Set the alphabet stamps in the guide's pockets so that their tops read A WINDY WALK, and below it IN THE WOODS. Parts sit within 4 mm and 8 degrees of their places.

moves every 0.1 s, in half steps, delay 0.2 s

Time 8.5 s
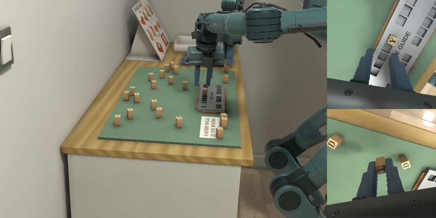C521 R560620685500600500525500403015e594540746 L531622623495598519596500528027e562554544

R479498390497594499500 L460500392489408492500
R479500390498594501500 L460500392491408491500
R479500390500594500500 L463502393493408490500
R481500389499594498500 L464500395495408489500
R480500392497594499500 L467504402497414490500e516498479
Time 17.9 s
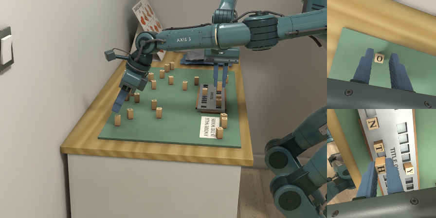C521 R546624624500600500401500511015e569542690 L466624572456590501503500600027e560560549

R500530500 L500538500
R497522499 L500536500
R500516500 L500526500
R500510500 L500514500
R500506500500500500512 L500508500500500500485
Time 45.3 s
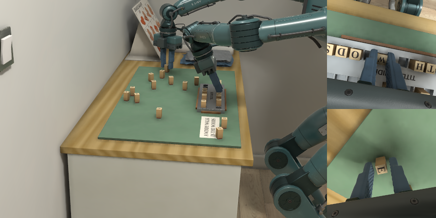C521 R505633710500600500577500436027e575553721 L549632638544590495488500401015e556567574

R500500500500500500485 L497500499500500500512
hold
hold
hold
R500496500 L500494500
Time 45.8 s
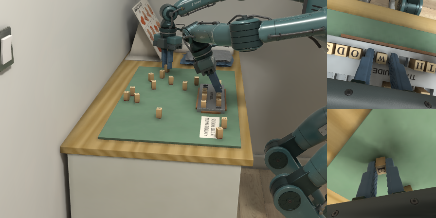C521 R505633710500600500577500436015e575553721 L549632638544590495488500401027e556567574

R500478500500500500496 L502474499
R500460500 L502454495501500502500
R503452496500494500500 L500456469501498506500
R506452490500486500500 L496468437502498513500e506470426
R513456476500470500500 L494480407502498517500e516470401
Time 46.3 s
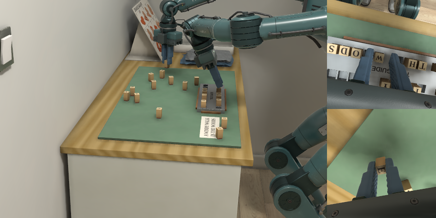C521 R505627710500600500577500436015e575550722 L549625637543590495488500401027e556565572

R521464461500452500500 L495488386502498521500e532474379
R527480446500430500500 L494494376503496523500e548480371
R535494436501414502500 L495500367502496526500e562486373
R539502430501406502500 L495504367502498526500e575486381
R540500427500402500500 L494502369501498524500
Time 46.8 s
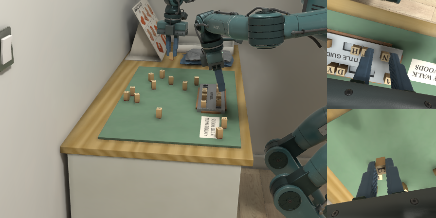C521 R510618700500600500597500477015e577542724 L547621608524597498492501400027e562558544

R542498426500400500500 L494506383500496522500
R541498424500400500500 L495514400501498520500
R541500424500398500500e493492481 L497520426500498513500
R542502426500400500500 L497520453499498507500
R542502426501400502500 L497512477500500504500
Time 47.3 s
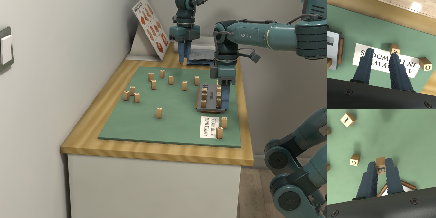C521 R521618679500600500575500566015e577540723 L545623576503600500494501400027e584556516

R541502424498400501500
R540500427498400501500
R542500426500400500500 L500500500
R541500424501400502500
R541500424498400501500e487500455
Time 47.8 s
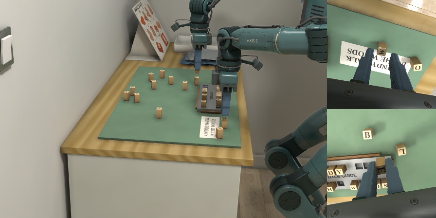C521 R532618658500600500488500599015e574540717 L545625571500600500494500400027e589557512

R542500426498400501500e488500453
R541500429500402500500e489508454
R537510435500410500500
R530518443498422501500
R522518458498442501500
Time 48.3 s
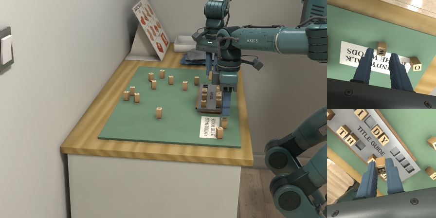C521 R542619637501600500413500549015e571541705 L545625571500600500494500400027e589557512

R515514472500464500500
R506508486500482500500
hold
hold
hold
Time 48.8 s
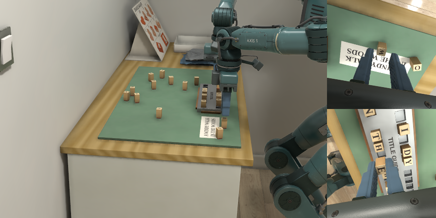C521 R547622629500600500401500511015e569545697 L545625571500600500494500400027e589557512

R502518499
R502536499 L500504500
R500538500 L500518500
R498530501 L500530500500498500500
R500522500 L500530500
R500516500 L500524500
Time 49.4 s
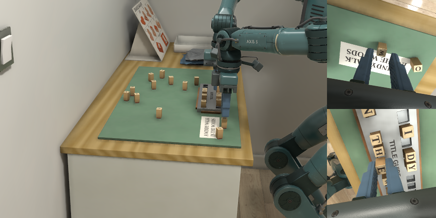C521 R547628629501600500401501512015e569549696 L545627571500600500494500400027e589557512

R500510500 L500516500
R500506500500500500512 L500508500500500500485
hold
hold
hold
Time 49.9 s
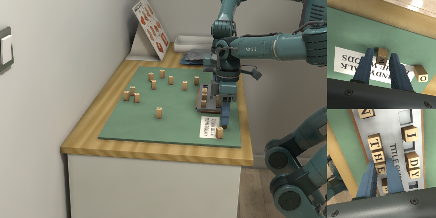C521 R547632629500600500401500512020e569551696 L545633571500600500495500400024e589559513

R500496500 L500496500
R500478500 L500478500500500500496
R498460505 L500460500
R491460527501498502500 L500452504500496500500
R480468550500494500500 L496452511500488500500
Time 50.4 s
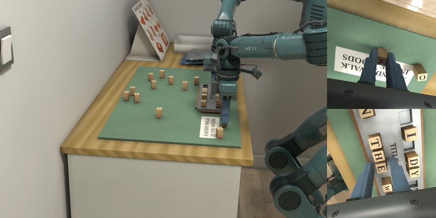C521 R547630629500600500401501512027e569550696 L545631571500600500495500400015e589558512

R470476575500492500500 L493458526500474500500
R463482592500492500500 L488466544500458500500
R460492600500492500500 L483482560500442500500e450492538
R459500603500490500500 L479494571500428500500e442492549
R462508595500492500500e521498556 L477500580500420500500
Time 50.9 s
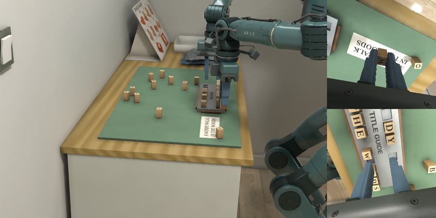C521 R540622647500600500400500506027e573545714 L543619579500600500520500402015e582555517

R466514581500494500500 L477500585500416500500
R476516559501494502500 L477500585501414502500
R485518538 L478502582501416502500
R494510519 L481510574501424502500
L483516564502432499500e467510559
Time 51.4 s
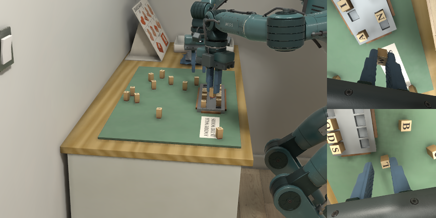C521 R532625669500600500400500499027e577547725 L537618601500600500583500444015e567556535

R500500500 L485518547502450499500e478508542
L491514531501468502500e486502529
L496508515501484502500e495502512
hold
hold
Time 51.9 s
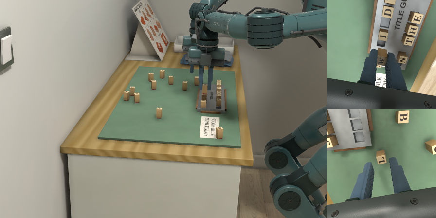C521 R531626671500600500400500499027e577547725 L534622615500600500599500489015e561558545

hold
L500520500
R500504500 L501536497
R499518498500498500500 L499538498
R499532498 L500530500
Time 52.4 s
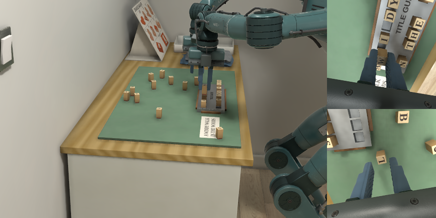C521 R531626671500600500400500499027e577547725 L534624615500600500599500489015e561559545

R500532500 L500522500
R500526500 L500516500
R500516500 L500510500
R500508500 L500506500
hold
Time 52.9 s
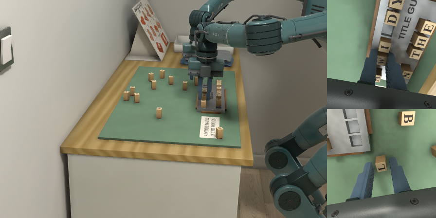C521 R531632670500600500400500498027e576550724 L534632615500600500599500489015e562563546

hold
R500500500500500500485 L500502500500500500512
hold
hold
hold
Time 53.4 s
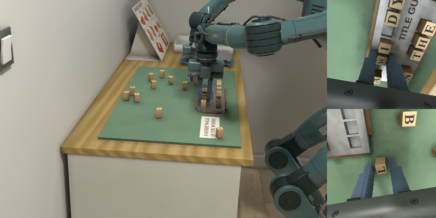C521 R531633670500600500400500498021e576551724 L534632615500600500599500489022e562563546

R500496500 L500496500
R500478500500500500496 L500478500
R500460500 L500460496
R500452500500504500500 L504458471500494500500
R501452497501512497500 L507466441499488498500
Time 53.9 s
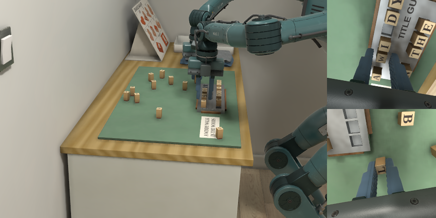C521 R531629670500600500400500498015e577549725 L534628614500600500599500489027e562561545

R504460494499530498500 L509476413500484500500e538480432
R505472491500550500500 L510480395500478500500
R505486488500570500500 L513488382500476500500
R506496486499584498500 L513496378500476500500
R507500483499592498500e496486487 L513502378499474498500
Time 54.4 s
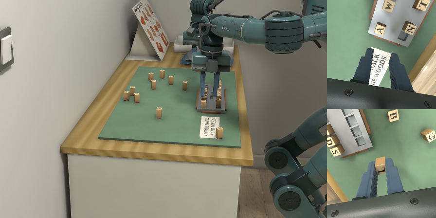C521 R532620669500600500404500527015e578544725 L535621594500600500600500504027e570557530

R507500483501598497500 L512502380499474498500
R507500483501600497500 L512508389500478500500
R508502485500600500500 L509516406500480500500
R507500483500600500500 L507520432500486500500
R505500484499598498500 L503518456499492498500
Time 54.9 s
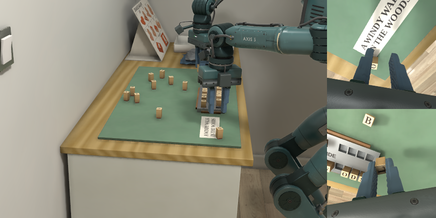C521 R534620665501600500462500592015e576541722 L538622561500600501596500527027e591557511

R507502483499600498500e497484484 L502512477497496499500
R507504483499600498500 L499504494498498501500
R507506483500600500500 L500500500
R508506485501600497500
R507506483501598497500
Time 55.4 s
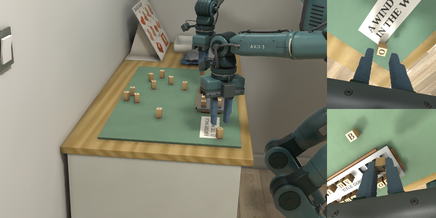C521 R536620660500600500553500585015e575538718 L539626553500600500595500532027e597557507

R507506483500596500500
R508506485500590500500
R505506488499578498500
R505504491499558498500
R502502495500536500500
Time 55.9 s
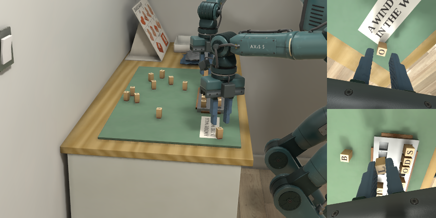C521 R538622656500600500599500512015e574536714 L539626553500600500595500532027e597557507

R501500497500518500500
hold
hold
R500520500502498499500
R501538502506496499500 L500504500
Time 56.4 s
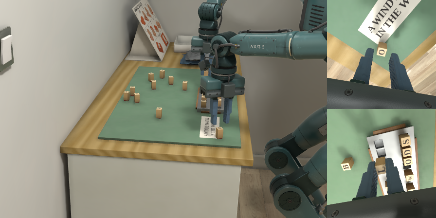C521 R538622655500600500599500488015e574535712 L539626553500600500595500532027e597557507

R501540502 L500518500
R500530500 L500532500
R500522500 L500532500
R499516498 L500522500
R500510500 L501514502
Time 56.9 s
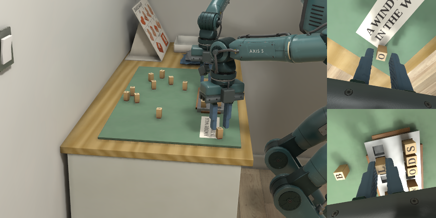C521 R538631655501600503600500490015e572539709 L539630553500600500595500532027e597558508

R500506500500500500512 L500508500500500500485
L500504500
hold
hold
R500496500 L500496500
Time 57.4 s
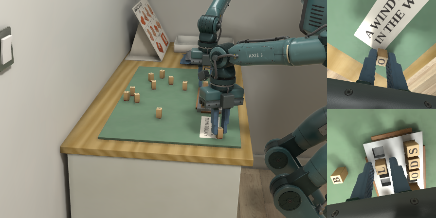C521 R538633655501600503600500490027e572540709 L539633553500600500595500532015e596559508

R500478500 L500478500e500490500
R503460505500496500500 L500458500500500500496e506482495
R519460524500478500500e517466530 L501452506
R535458548500454500500 L503452514500502500500
R550420569498432501500 L504456536500506500500
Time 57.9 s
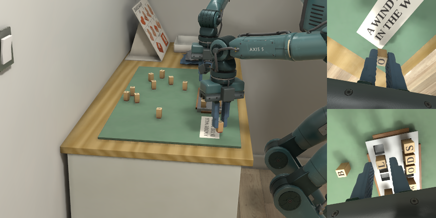C521 R540626657500600503600500497027e574536712 L539626553500600500595500532015e597557507

R564390584498416501500 L505464560500508500500
R571420594500406500500 L508480588500512500500
R572472596499402498500 L510494606500514500500
R564500589499410498500 L511500617500516500500e429500551
R558502576502422499500 L510500620500518500500e424496562
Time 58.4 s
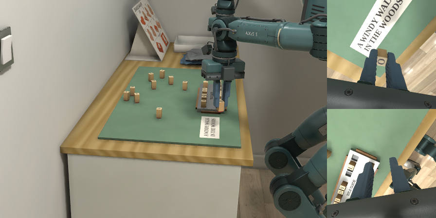C521 R555608676499600501578500562027e589526734 L541618569500600500597500525015e591555511

R543502555502444499500 L510500620500518500500e425500570
R527502536501464497500 L512500624502518499500e428506580
R513500518501482497500 L512500624502516499500e432504589
R505500506500494500500 L511502622500516500500e438500595
L510500620500518500500
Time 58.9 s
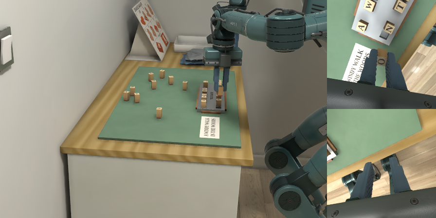C521 R567608692500600500534500594027e605530752 L544618603500600500600500508015e571556529

L510500620502518499500
L510506611503514501500
L508514592501512502500
L507518568501510502500
L504518545500506500500
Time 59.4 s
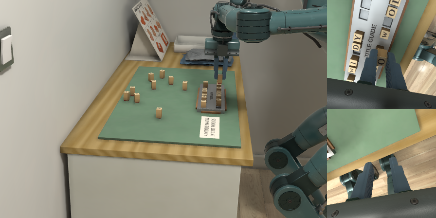C521 R568608692500600500533500595027e607531753 L548620637500600500600500492015e556558562

L501512520
L500504504
L500500500
hold
L500502500500502500500
L500518500
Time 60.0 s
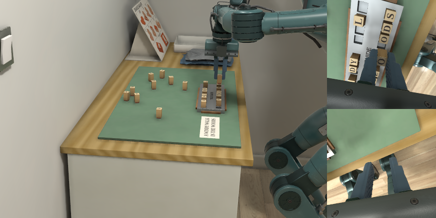C521 R568608692500600500533500594027e607531753 L549622643500600500599500490015e555560568

L500534500500502500500
L500536500e501512502
L500530500
L500522500
L500516500
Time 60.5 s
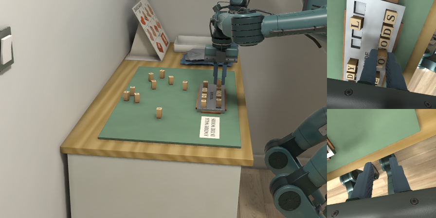C521 R568608692500600500533500594027e607531753 L549629643500600499599500488015e556563569

L500510500
L500506500500502500512
hold
hold
hold
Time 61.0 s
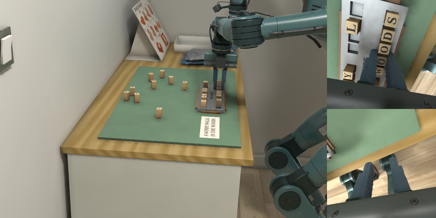C521 R568608692500600500533500594027e607531753 L549632643500600500599500488016e556564569

L500496500
L500478500
L499456498
L500436500
L500422500
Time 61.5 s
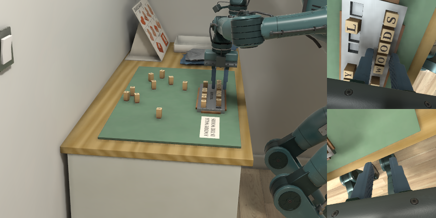C521 R568608692500600500533500594027e607531753 L549630643500600500599500487027e556563569

L502418499e498454496
L502422499e500456496
L500440500e501468497
Re500496496 L500462500
R498500501 L500482500
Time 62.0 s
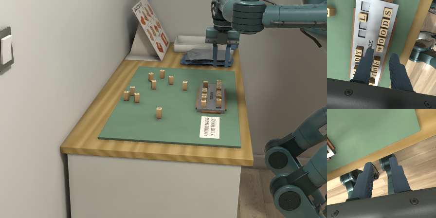C521 R568608692500600500533500594027e606531753 L549610643500600500599500487027e555553568

hold
hold
hold
L500500500 B500501501
B500503508
B501507522
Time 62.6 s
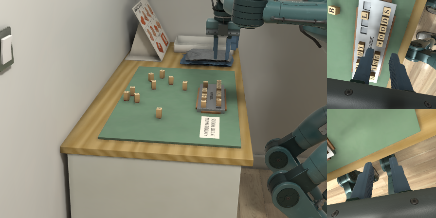C521 R567608692500600500533500594027e606530752 L549605643500600500599500487027e555550568

B502512539
B503517552
B503520562
B503521567
B503522568
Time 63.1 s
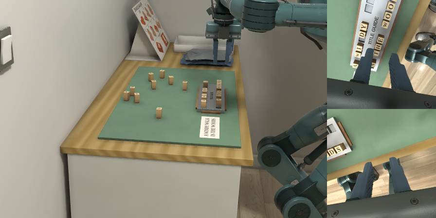C521 R560608678500600500522500597027e592530742 L547605627500600500600500498027e562550553

B503521565
B503518558
B502515548
B501511533
B501506518
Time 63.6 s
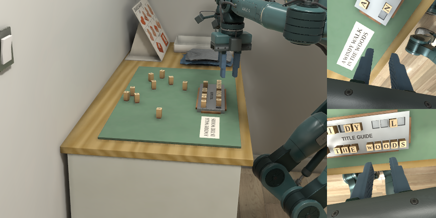C521 R549608642500600500498500600027e565530712 L549605590500600500597500523027e582550522

B501502509
B503503514
B506508530
B508513546
R501500497 B510516558
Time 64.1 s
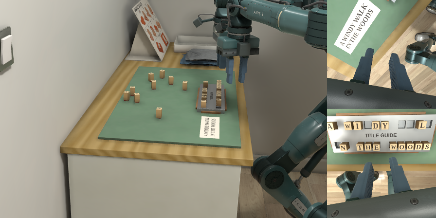C521 R547608629500600500488500599027e554530698 L552604577500600500595500532027e592550510

B511518565
B512519568
L500500500 B512519567
B511517562
B509514551
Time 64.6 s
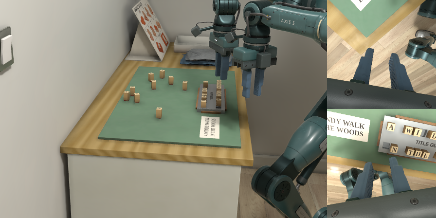C521 R544608597500600500468500595027e538530669 L560605547500600500586500551027e611550492

B506511538
B504507523
hold
hold
hold
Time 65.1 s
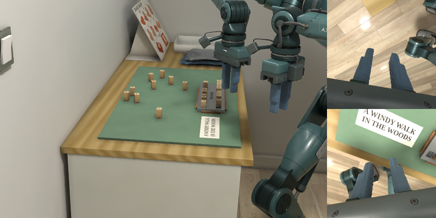C521 R547608570500600500451500587027e528530639 L571605524500600500575500566027e631550478

hold
hold
R475506517500480500500
R445512538500456500500
R422518554500438500500
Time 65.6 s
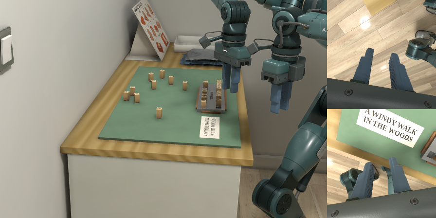C521 R546608571500600500450500586027e528531642 L571605524500600500576500565027e631550479

R408520563499426503500e512556583
R399522570499418503500e517564581
R396522574501416502500
R398522573501416502500
R399522570499414503500
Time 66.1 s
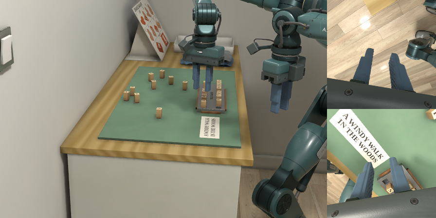C521 R525613586501600499411501545027e531543660 L571605524500600500576500565027e631550479

R399522570499414503500
R399522570501416502500
R399520570502416504500
R399516570500414504500
R403514566499418503500e494496487
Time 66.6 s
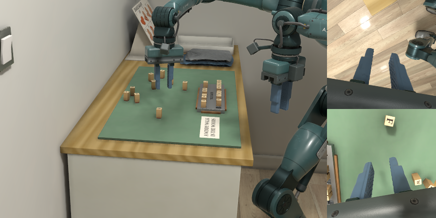C521 R498619607501600500405501468027e535549670 L571605524500600500576500565027e631550479

R410512558499426503500
R430512543501442502500
R452518530501458502500
R474516515501476502500
R489508505
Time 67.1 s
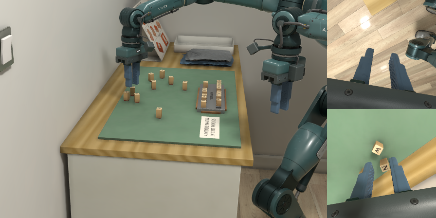C521 R472624625501600500451500413027e532550665 L571605524500600500576500565027e631550479

hold
hold
R501502497
R501518497
R500532496
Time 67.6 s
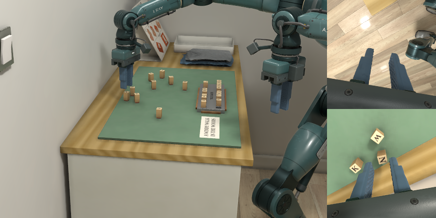C521 R470626627500600500457500410027e532550664 L571605524500600500576500565027e631550479

R500532496
R499524498
R500514500
R500508500500500500485
R500504500
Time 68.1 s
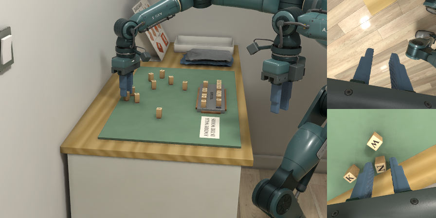C521 R470633626500600500457500410027e531552662 L571605524500600500576500565027e631550479

hold
hold
R500496500
R500478500
R503458501500500500496
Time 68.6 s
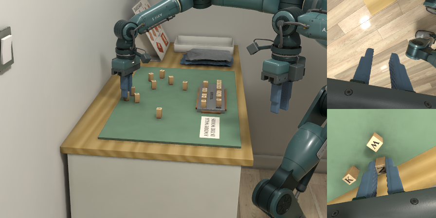C521 R470633626500600500458501409015e531552662 L571605524500600500576500565027e631550479

R507450501500504500500
R514452502500508500500
R536458500500520500500
R563466500500534500500
R589480501499548498500
